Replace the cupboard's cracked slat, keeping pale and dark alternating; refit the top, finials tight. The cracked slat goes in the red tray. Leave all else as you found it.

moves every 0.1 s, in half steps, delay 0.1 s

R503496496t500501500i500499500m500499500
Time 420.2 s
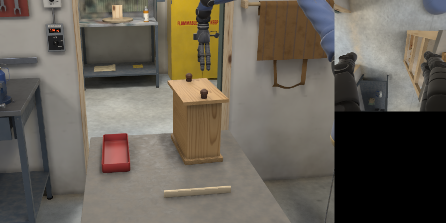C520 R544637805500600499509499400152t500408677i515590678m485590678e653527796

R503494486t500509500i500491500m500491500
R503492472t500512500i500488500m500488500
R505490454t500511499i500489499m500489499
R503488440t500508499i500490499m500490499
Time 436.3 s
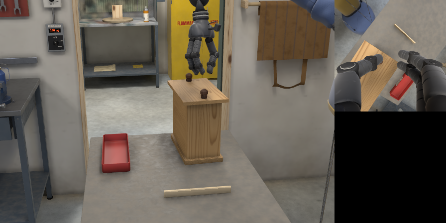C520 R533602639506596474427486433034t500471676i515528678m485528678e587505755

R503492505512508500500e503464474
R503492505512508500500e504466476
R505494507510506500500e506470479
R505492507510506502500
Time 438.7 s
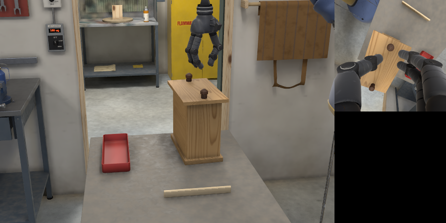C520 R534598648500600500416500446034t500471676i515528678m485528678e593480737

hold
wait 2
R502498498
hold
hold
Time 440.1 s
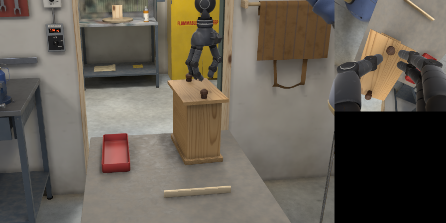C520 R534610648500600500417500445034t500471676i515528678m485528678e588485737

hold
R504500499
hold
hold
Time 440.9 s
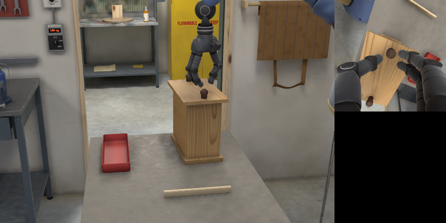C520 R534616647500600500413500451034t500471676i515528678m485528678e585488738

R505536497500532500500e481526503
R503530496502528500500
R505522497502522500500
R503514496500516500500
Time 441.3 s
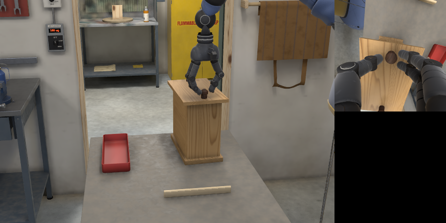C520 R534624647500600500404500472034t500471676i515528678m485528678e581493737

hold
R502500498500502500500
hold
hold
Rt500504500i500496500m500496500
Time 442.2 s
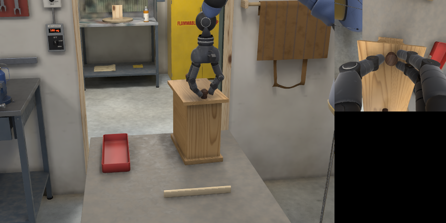C520 R534625647499600500403499475026t500475676i515524678m485524678e580495738

R502498498500486500500t500504500i500495500m500495500
R502498498500470500500t500503499i500497499m500498499
R502498498500452500500t500512496i500491497m500491497e503492494
R502498498500432502500t500520491i500484494m500485494
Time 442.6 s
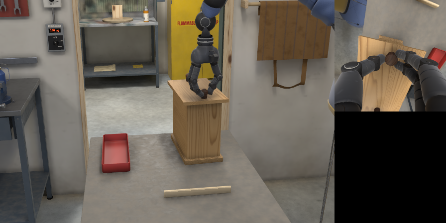C520 R534625647500600500409500458020t500478676i515521678m485521678e581495738

R501496496500416502500t500522490i500482493m500483493e506484491
R501496496500410502500t500522490i500481493m500482493
R501496496500406502500e507482487
R501494496500406502500
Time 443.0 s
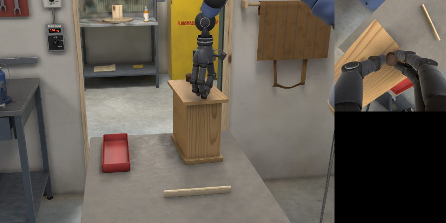C520 R534626648500600500452500412017t500480676i515520678m485520677e582491736

R501494496500406502500e505482487
R501494496500408502500
R501494494500406502500e507482487
R503494494500404502500
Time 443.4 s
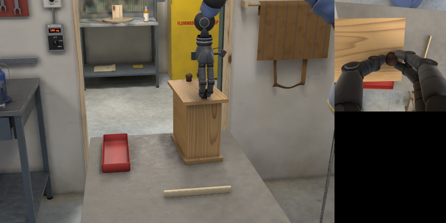C520 R533626648500600500522500402017t500480676i515520678m485519677e583487732

R503494494500404502500e507482485
R503494494500402502500
R503494494500402502500e507480485
R503494494498402502500e509478483
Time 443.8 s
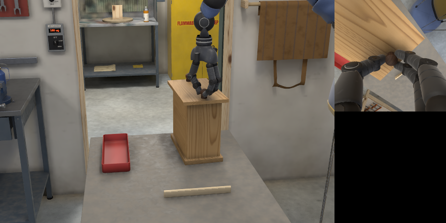C520 R533626647500600500582500443017t500479676i515519678m485519677e585482728

R503494494498402502500
R505494495500404502500e507482483
R505494495500404502500
R505494495500402502500e508480481
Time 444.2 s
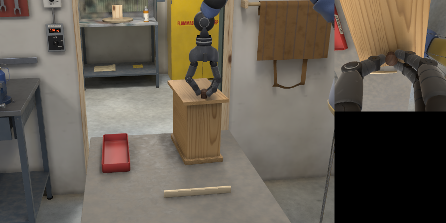C520 R533626647500600500599500514017t500479676i515519678m485519677e587477723

R505494495498404502500
R505494495498404502500e510480479
R505492495500402502500
R505492495499402504500
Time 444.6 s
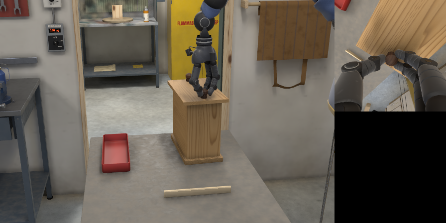C520 R533626647500600500564500577017t500479676i515519678m485519677e589472718

R505492495498402502500e510482481
R505492497498402502500e510480478
R505492497500402502500e510482478
R505492497500404502500e508484477
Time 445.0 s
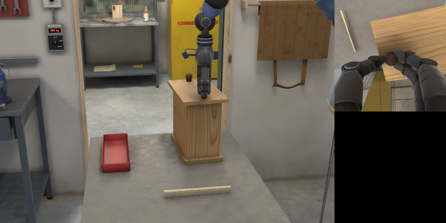C520 R534626647500600500494500600017t500479676i515519678m485519677e591467712

R505492497498404502500e510484479
R503492496498408502500e507490487
R503492496498408502500e502498498
R503492496498410502500e499502506
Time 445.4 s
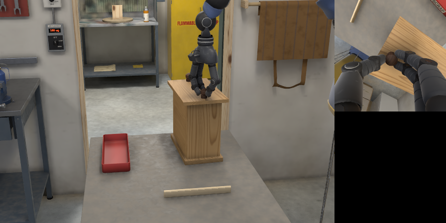C520 R534626647500600500429499571017t500479676i515519678m485519677e593463706

R503492496500442500500e497504506
R503492496500478500500e497504506
hold
hold
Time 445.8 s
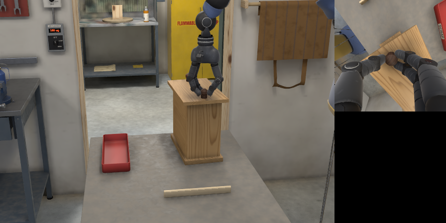C520 R534626647500600500409500542017t500479676i515519678m485519677e594463706

R502498498500500500500
hold
R503496496
hold
R502498498500500500500
hold
Rt500523490m500484495
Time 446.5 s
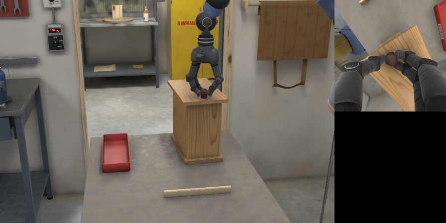C520 R534626647499600500409499542017t500479676i515519678m485519677e593463706

hold
hold
R503496496500502500500t500512496i500491497m500492498e493510513
R501494496498504500500t500501500i500499500m500500499e491516525
R501494496498506500500t500498500i500501500m500501500e489520528
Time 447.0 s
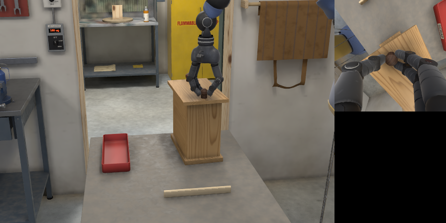C520 R534625647499600500410499543018t500479676i515520678m485519678e593464707

R503494496500508500500t500498500i500503500m500502500e486522530
R503496496500514498500t500498499i500503499m500503499e483530537
R503498496500526498500m500502499e476546552
R503500496500552500500i500501500e464578583
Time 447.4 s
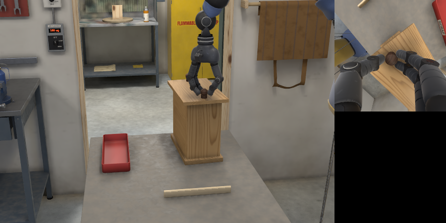C520 R534625647500600500414500551024t500476676i515523678m485523677e591468714

R500500498502580498500e453608601
R500500500500592498500e462592574
R500498498502596498500
R503496494502596498500i500501500
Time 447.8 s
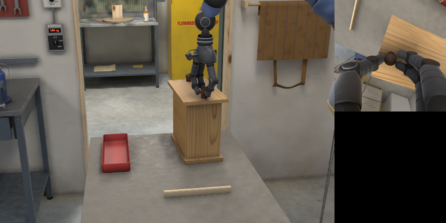C520 R534625647500600499458501591026t500474676i515524678m485523677e584486732

R501496492502596498500m500500501
R501498496500596498500e491524515
R500500500500594498500t500499501m500501501
R500498502500594498500
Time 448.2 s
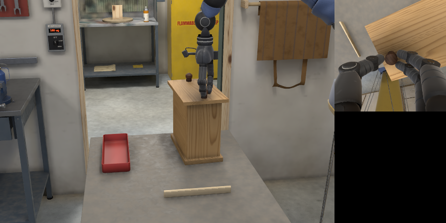C520 R534625647500600500530500595027t500475676i515525678m485524678e581491735

R500498500502596498500m500501500e492522513
R502498498502596498500
R503498496502596498500e494520511
R502498498502598498500
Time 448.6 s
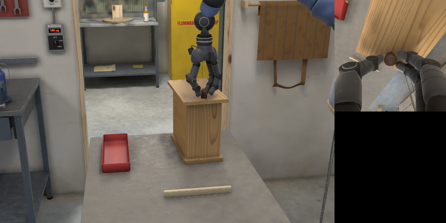C520 R533625647500600500587500550028t500474677i515525678m485525678e580496738

R502498498500596500500e493522513
R502498500500596500500
R502498500500596498500
R502500498500596498500e493522507
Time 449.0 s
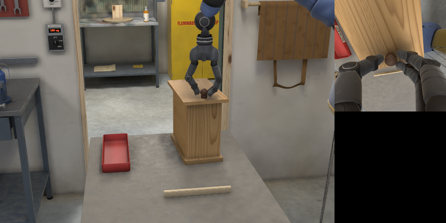C520 R533625647499600499598501479028t500474677i515525678m485525678e579500741

R502498498502592498500
R505496497502590498500e499506504
R504498499500590498500e501502504
R504496499500592498500
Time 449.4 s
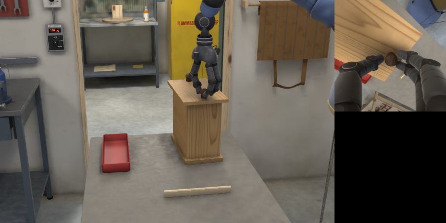C520 R533625648499600500560500420028t500474677i515525678m485525678e578502742

R504498499500594498500e496518511
R504500499500592498500
R503496496502590498500
R505498497502592498500e495518507
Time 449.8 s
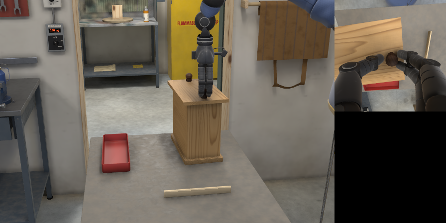C520 R534625648500600500493500400028t500474677i515525678m485525678e577505744

R505498495500594498500
R505498495500592500500e496518509
R502498498502582500500
R502496498500546498500
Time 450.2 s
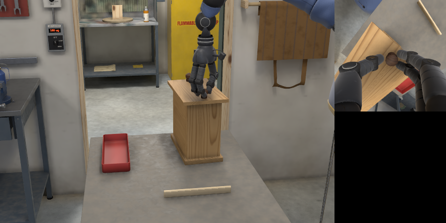C520 R534625648499600500430499428028t500474677i515525678m485525678e576508745

R503498496500516500500
R503498496500502500500
hold
hold
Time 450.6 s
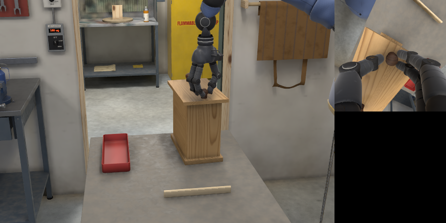C520 R534625647500600500421500439028t500474677i515525678m485525678e576510745

Rt500506500i500495500m500495500
R502498498500498500500
R502498498500496500500t500506500i500495500m500495500
R502498498500494500500t500501500i500499500m500499500
R502498498502486500500t500504498i500496498m500497498
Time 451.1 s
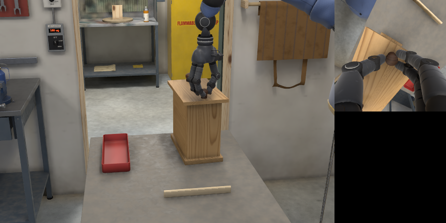C520 R534625647500600500422500437021t500478677i515522679m485522678e576510745

R502498498502472502500t500508497i500493498m500494498e502494498
R502498498500446502500t500510496i500491497m500492497
R502496498500420502500e506490499
R502496498500410502500
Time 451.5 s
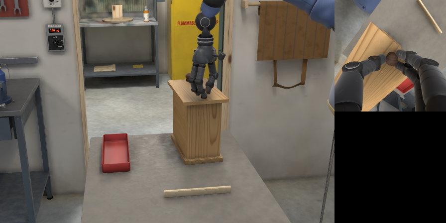C520 R534625648499600500440500420019t500480676i515522678m485521678e576508745

R503496496500408500500i500491497e505486497
R503496496500410500500
R503496496500408502500e505486495
R503496496500406502500
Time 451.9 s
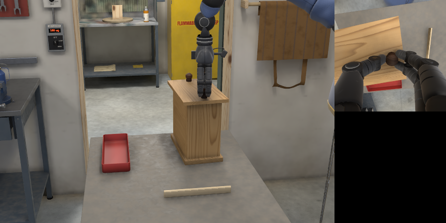C520 R533625648500600500504500400019t500480676i515521678m485521678e577505743

R505496497500406502500e505486495
R505496497500406502500
R505496497500404502500e505486493
R505496497500404500500
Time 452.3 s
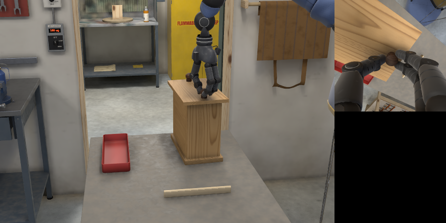C520 R533625648499600500570500428019t500479676i515521678m485521678e579501741

R505496497500404500500e503484493
R505496497500404502500i500494498
R505496497500402502500e505484493
R504496499500404502500
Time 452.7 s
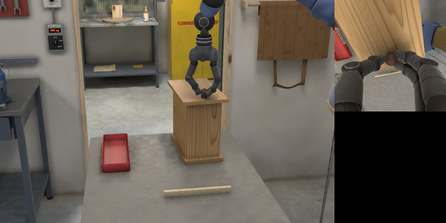C520 R533625647499600500600501494019t500479677i515520677m485520677e580497739

R504496499500404502500e506484491
R504496499500404502500
R504496499500404502500e506482489
R504496499500402500500
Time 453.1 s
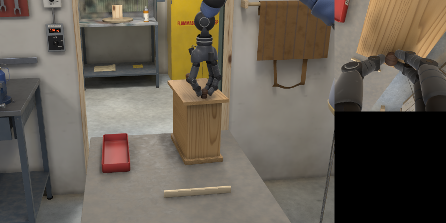C520 R533625647499600500578501562019t500478677i515520677m485520677e581493736

R504496499500404502500e507482487
R504496499500404502500
R504496499500404502500
R504496499500404502500e508482487
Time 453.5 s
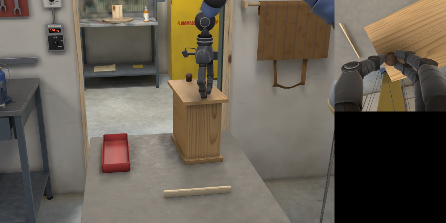C520 R533625647500600500515500599019t500478677i515519677m485520677e583488733

R504496499500404502500
R504494499500404502500
R504494501500406502500e508482487
R504496501500404502500
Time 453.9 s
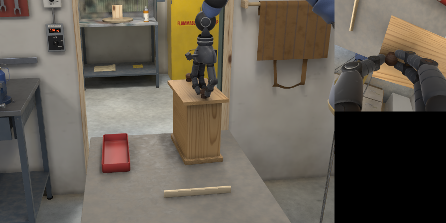C520 R534625647499600500452500588019t500478677i515520677m485520677e584484730

R504496499500422502500t500512496i500495499m500495499
R502494498500462500500
R502496498500490500500
R500496498
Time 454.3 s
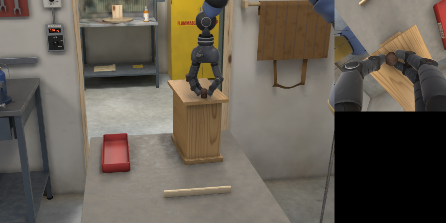C520 R534625647500600500410500543019t500479677i515521678m485521678e586480727

hold
R500496498500502500500t500506498i500496499m500497499
R500496498500504500500t500501500i500499500m500499500e494512509
R500496498500510500500t500499500i500501500m500501500e488524518
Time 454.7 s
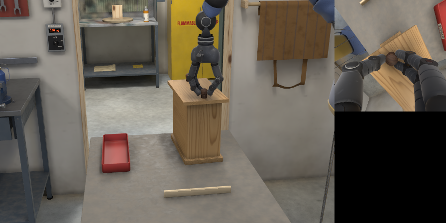C520 R534625647500600500409500542019t500479677i515521678m485521678e586480728

R500498498500520500500t500498500i500503500m500503500e485532524
R502498498500540500500t500497500i500504500m500504500
R503498496502568498500m500503500
R501498494502588498500t500499499m500501500
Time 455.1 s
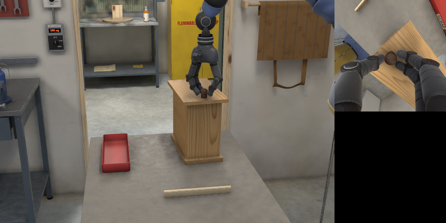C520 R534625647499600500422500562026t500475677i515524678m485524678e584485732

R501498494500596498500t500499499e491524515
R500498498500598498500
R502498498500598498500t500499500
R502498498500596498500e491524515
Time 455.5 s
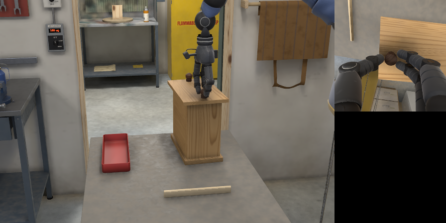C520 R534625647500600500484500599028t500474676i515525678m485525678e582490734

R500498498502596498500
R501498496502594498500
R500498498502596498500e492522513
R500498498502598500500m500501500
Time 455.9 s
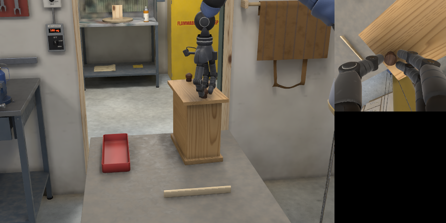C520 R533625647500600500554500584029t500474676i515525678m485525678e580495737

R502498498500596500500e495522515
R502498498500596498500
R502496500500596498500
R502498498502594498500e492522511
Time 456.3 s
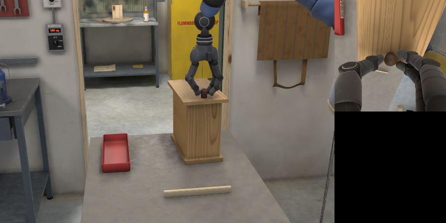C520 R533625647500600500594501533029t500474676i515525678m485525678e579498740

R502500498502596498500
R502498498500598498500e496518511
R504498499500594498500e501506506
R504496501502590498500e502502502
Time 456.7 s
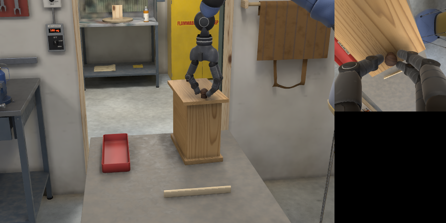C520 R533625647500600500588500453029t500474676i515525678m485525678e578502742

R502496498502588498500
R502498498500590500500e496518511
R504500499500590500500
R504498499500592498500e496518509
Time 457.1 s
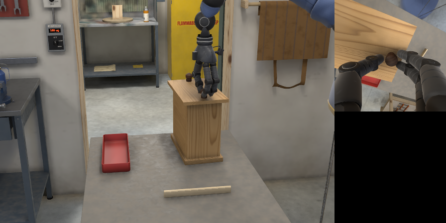C520 R533625648499600500538500408029t500474676i515525678m485525678e578504743

R505498497500592498500
R505496495502590498500
R505498497502594498500e495518507
R503498496500592498500
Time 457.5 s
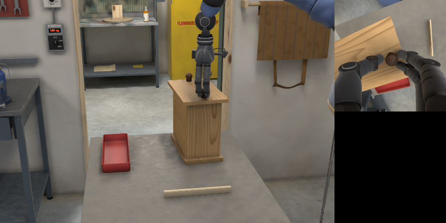C520 R534625648500600500469500405029t500474676i515525678m485525678e576508744

R503496496500592498500e496518509
R503498496500572500500
R503498496500532500500
hold
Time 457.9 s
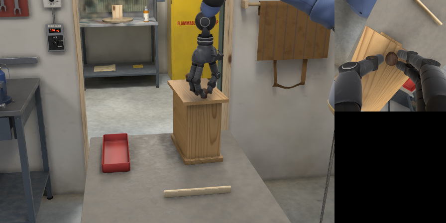C520 R534625647500600500422499438029t500474676i515525678m485525678e576510745

hold
R502498498
Rt500505500i500494500m500495500e502496500
Re505486497
R503496496500498500500t500505500i500494500m500495500e505482493
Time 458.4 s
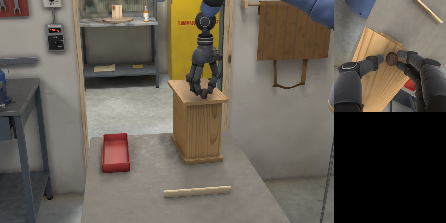C520 R534625648500600500421500438027t500475676i515524679m485525678e576510745

R505498497500496500500t500501500i500500499m500495500e507482493
R503498496500490500500t500502499i500496498m500498499e505486495
R502498498500480500500t500506498i500493498m500496499e502494498
R502496498500460502500t500509496i500490497m500494497
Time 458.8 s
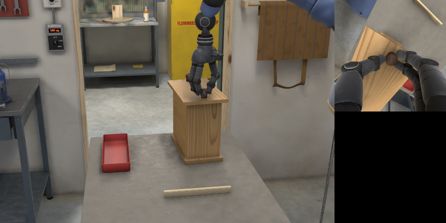C520 R534625647500600500424500435021t500478677i515522678m485521678e577505743

R502496498500432502500t500507498i500493498m500495498
R502496498500414502500t500507498i500493498e505488495
R503496496500410502500t500508498i500492498m500494498
R503496496500412502500t500509497i500491497m500493498e500504502
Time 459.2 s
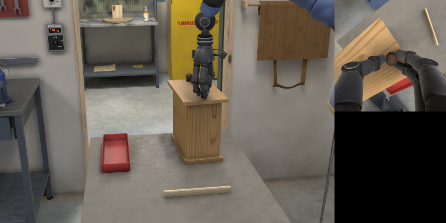C520 R534625648500600500462500408019t500479676i515521678m485521678e578503742

R503496496500410502500
R503496496500406502500
R505496497500404502500i500493498e503486493
R505496497500404502500
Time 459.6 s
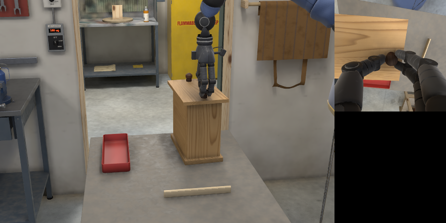C520 R533625648499600500530500405019t500479676i515520678m485520678e578502742

R505496497500404502500e504486491
R505496497500404502500
R505496497500404502500e504486491
R505496497500404502500
